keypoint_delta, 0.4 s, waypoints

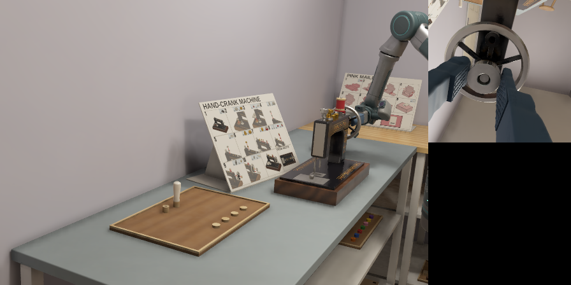R 514 330 1849, -49 -1 -87, 87 -7 -49, 38. Base. Camera 521, 1 23 97, 100 -5 0

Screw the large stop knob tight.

R496489502514530493484470510 B500500500
